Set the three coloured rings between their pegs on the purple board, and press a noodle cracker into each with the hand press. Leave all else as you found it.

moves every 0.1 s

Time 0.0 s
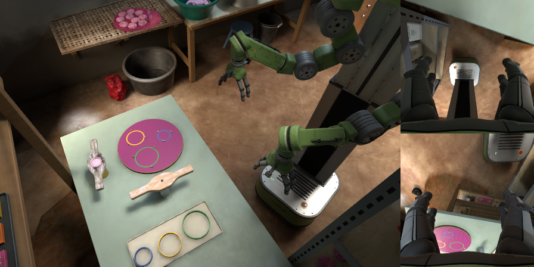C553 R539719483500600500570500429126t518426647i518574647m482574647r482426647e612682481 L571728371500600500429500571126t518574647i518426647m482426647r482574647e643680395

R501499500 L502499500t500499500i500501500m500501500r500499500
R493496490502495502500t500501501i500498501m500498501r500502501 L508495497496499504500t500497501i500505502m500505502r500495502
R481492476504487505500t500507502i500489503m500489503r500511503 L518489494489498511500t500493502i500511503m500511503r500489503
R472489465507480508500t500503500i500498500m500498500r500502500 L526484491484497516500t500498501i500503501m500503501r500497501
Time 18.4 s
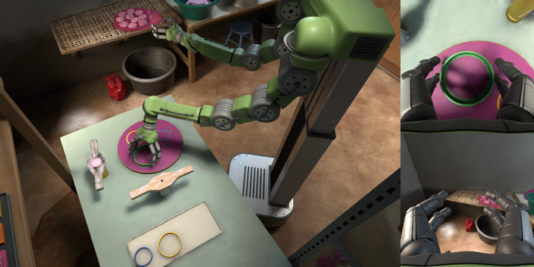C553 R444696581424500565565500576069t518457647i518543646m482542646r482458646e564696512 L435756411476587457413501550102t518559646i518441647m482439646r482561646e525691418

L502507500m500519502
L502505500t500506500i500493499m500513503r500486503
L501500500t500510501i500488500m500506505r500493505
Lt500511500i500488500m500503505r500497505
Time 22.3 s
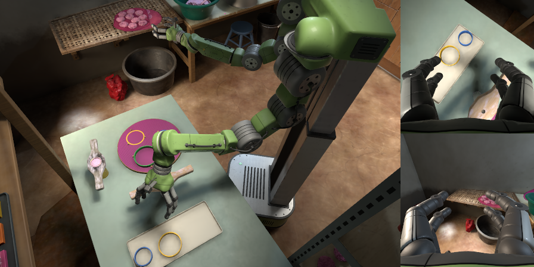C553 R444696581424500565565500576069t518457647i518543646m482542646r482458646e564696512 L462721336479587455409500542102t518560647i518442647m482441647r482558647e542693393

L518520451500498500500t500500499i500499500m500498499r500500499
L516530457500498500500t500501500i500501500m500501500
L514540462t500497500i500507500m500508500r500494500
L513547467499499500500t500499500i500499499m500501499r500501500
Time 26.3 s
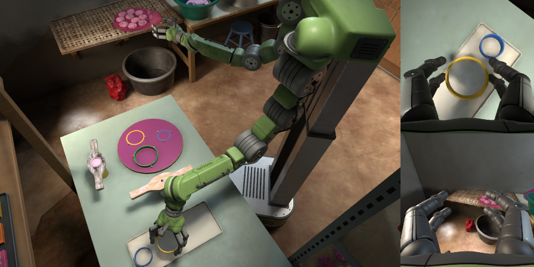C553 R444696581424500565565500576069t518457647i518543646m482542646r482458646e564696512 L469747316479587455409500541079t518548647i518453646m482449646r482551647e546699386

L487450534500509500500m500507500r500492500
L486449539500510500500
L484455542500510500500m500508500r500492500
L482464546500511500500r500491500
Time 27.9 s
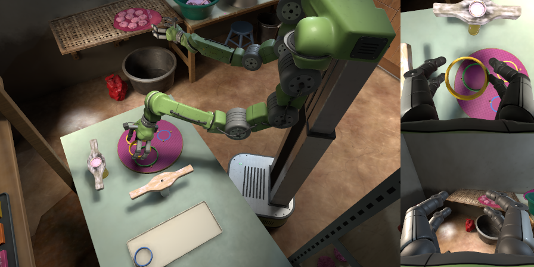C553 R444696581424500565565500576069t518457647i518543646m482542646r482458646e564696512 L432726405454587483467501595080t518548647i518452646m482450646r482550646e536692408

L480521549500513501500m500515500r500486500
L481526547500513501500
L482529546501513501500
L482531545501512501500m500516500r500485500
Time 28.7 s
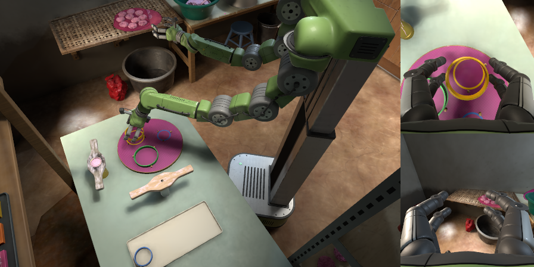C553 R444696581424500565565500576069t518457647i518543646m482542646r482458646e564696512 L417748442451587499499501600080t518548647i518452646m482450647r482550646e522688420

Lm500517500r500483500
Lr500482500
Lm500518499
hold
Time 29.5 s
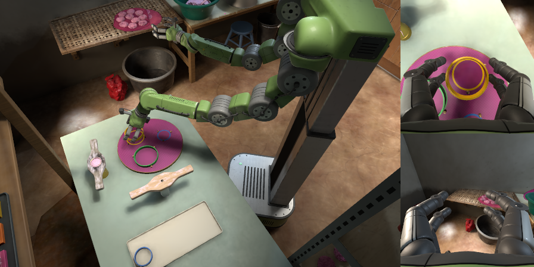C553 R444696581424500565565500576069t518457647i518543646m482542646r482458646e564696512 L416749441451587500500500600080t518548647i518452646m482450647r482550647e522688420

hold
Lr500479499
Lm500520499
L499505501500500501500
L497512503r500478499
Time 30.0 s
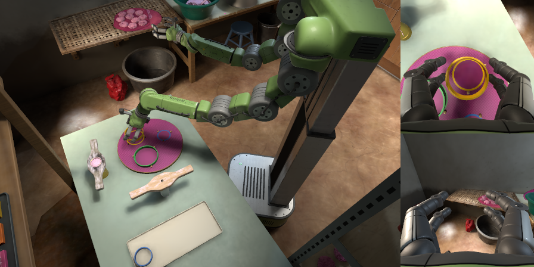C553 R444696581424500565565500576069t518457647i518543646m482542646r482458646e564696512 L416749441450587500500500600080t518548647i518452646m482451647r482550647e521688420

L498514503m500521499r500478498
L500511501r500477498
L501508499m500521498
L502507499r500477498
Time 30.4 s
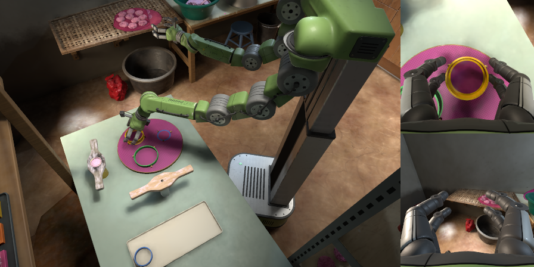C553 R444696581424500565565500576069t518457647i518543646m482542646r482458646e564696512 L415755442450587500500500600080t518548647i518452646m482450647r482550647e520687420

L502507499m500522498
L502508500t500503500i500497500m500520499r500479498
Lt500508500i500491500m500514501r500485500
L502500499t500513500i500487500m500508502r500492502
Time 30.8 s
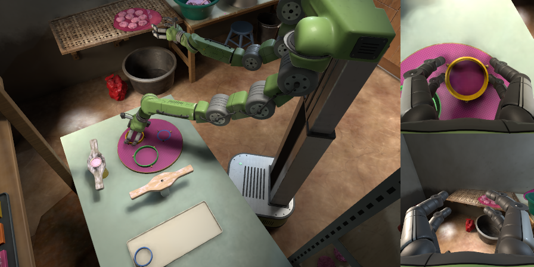C553 R444696581424500565565500576069t518457647i518543646m482542646r482458646e564696512 L415757442450586500500500600086t518551647i518449646m482450646r482549646e520687421

Lt500510500m500506502r500494502
L502500499m500504502r500496502
Lm500502502r500498502
Lm500501501r500500501
Lm500499500r500502500
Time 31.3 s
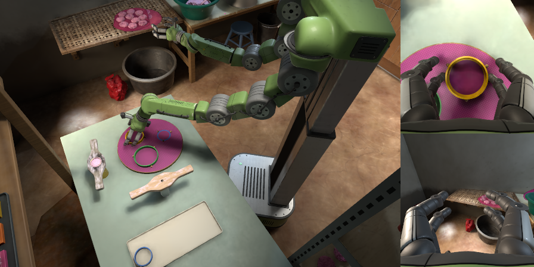C553 R444696581424500565565500576069t518457647i518543646m482542646r482458646e564696512 L415757442450586500500500600106t518561647i518439646m482448649r482552649e520687421

Lm500497500r500503500
Lm500495499r500505499
Lm500494499r500506499
Lm500493499r500507499
Lm500494499r500507499
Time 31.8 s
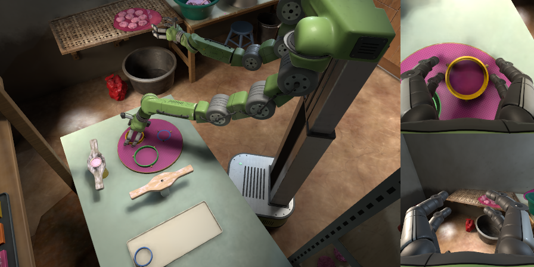C553 R444696581424500565565500576069t518457647i518543646m482542646r482458646e564696512 L415757442450586500500500600106t518561647i518439646m482442648r482558648e520687421

Lm500495499r500506499
L501494499m500496498r500504498
L501487499r500503499
L500481499m500499499r500500499
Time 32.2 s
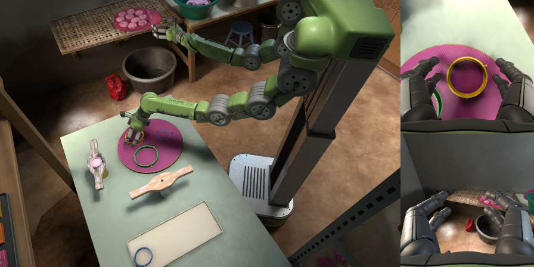C553 R444696581424500565565500576069t518457647i518543646m482542646r482458646e564696512 L416754442450587500500500600106t518561647i518439646m482438646r482562646e520688420

L502480498t500499500i500501500m500502500r500498500
L505474482500496500500
L508466462500492500500t500498500i500502501m500503501r500497501
L511462449500489500500t500498500i500505501m500505501r500495501
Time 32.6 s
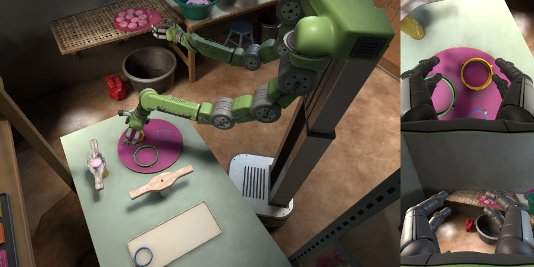C553 R444696581424500565565500576069t518457647i518543646m482542646r482458646e564696512 L418742432450586496493500600103t518560647i518441647m482440646r482560647e524689417

L512461446500489500500t500500499i500501500m500502500r500498500
L512463445499489500500t500499500i500501500m500502500r500498500
L511464445499488500500t500495501i500507501m500508501r500492501
L512468444500488499500t500497500i500502500m500502500r500498500
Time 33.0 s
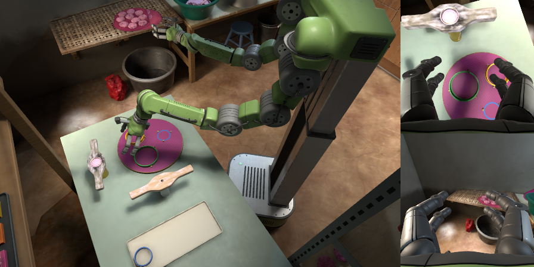C553 R444696581424500565565500576069t518457647i518543646m482542646r482458646e564696512 L422727410450586489477499597095t518556647i518445647m482446647r482554647e529690410

L512473443500488499500t500497500i500504500m500505500r500495500
L513480440499487499500t500501499i500498499m500499499r500501499
L513486438499486500500t500499500i500501500m500502500r500498500
L514492437499486500500t500494500i500508500m500508500r500492500
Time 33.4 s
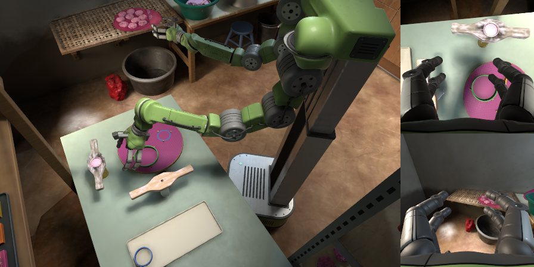C553 R444696581424500565565500576069t518457647i518543646m482542646r482458646e564696512 L428720385454586480459499591093t518555646i518446647m482447647r482553647e530689403

L514497436500486500500t500496500i500502500m500501500r500499500
L514499435500486500500t500496500i500504500m500505500r500495500
L514500436499486500500t500501500i500499500m500498500r500502500
L514504438499486500500t500499500
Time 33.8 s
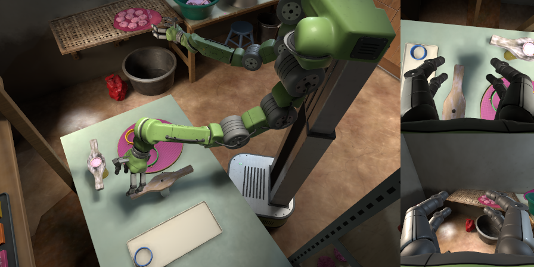C553 R444696581424500565565500576069t518457647i518543646m482542646r482458646e564696512 L433720358459586471442500582086t518551647i518450647m482451647r482549647e531689395

L513509439499486500500i500500499m500499500r500501500
L513514442500487500500t500497500i500503500m500504500r500496500
L512518445499488500500t500498500i500500499m500501500r500500499
L512522449499489500500t500497500i500503500m500503500r500498500
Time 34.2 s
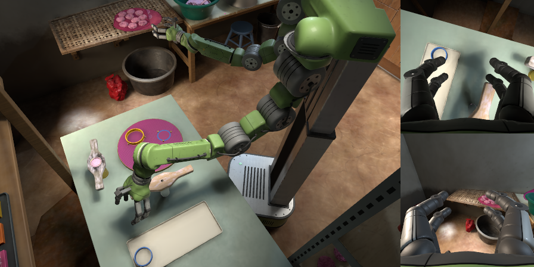C553 R444696581424500565565500576069t518457647i518543646m482542646r482458646e564696512 L438727334465586464429500570082t518549647i518451647m482452647r482548647e530688387

L511526450499489500500t500493500i500509500m500508500r500493500
L511529451500489500500t500501500i500501500m500501500r500499500
L511530452500490500500t500501500i500499500
L511530452499490500500t500502500i500497500
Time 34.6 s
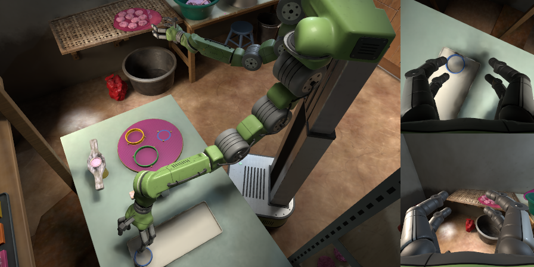C553 R444696581424500565565500576069t518457647i518543646m482542646r482458646e564696512 L443739313471587460419500558078t518548647i518454647m482454647r482546647e528687379

L511529453499490501500
L508519468499493501500
L504507488m500499500
L501500500
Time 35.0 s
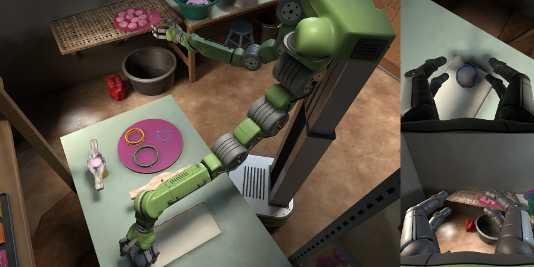C553 R444696581424500565565500576069t518457647i518543646m482542646r482458646e564696512 L446746302474587457414500551078t518547647i518453647m482453647r482547647e526685372

hold
Lt500499500i500501500m500501500r500499500
L501510502500499500500
L501524503
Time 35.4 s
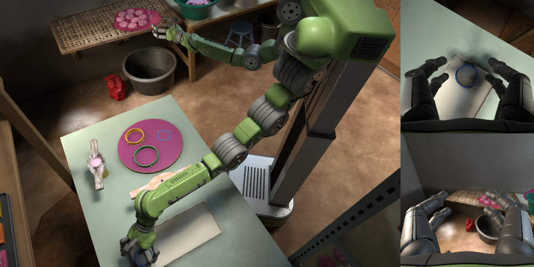C553 R444696581424500565565500576069t518457647i518543646m482542646r482458646e564696512 L446749302475586457414500551077t518547647i518454647m482454647r482546647e525685372

L501530504
L501527503t500499500i500502500m500501500r500498500
L501518502t500493500i500505500m500505500r500495500
L501508501t500490500r500495500
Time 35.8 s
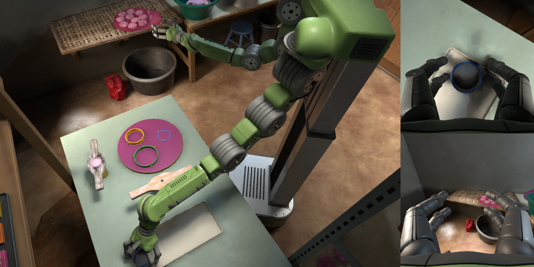C553 R444696581424500565565500576069t518457647i518543646m482542646r482458646e564696512 L445759303475586457414500551070t518543647i518457647m482456647r482544646e524685372

Lt500495500i500505500m500505500r500495500
Lt500496500i500505500m500505500r500495500
L502499501i500505500m500505500r500495500
Lt500497500
Lt500494499i500508499m500509499r500491499
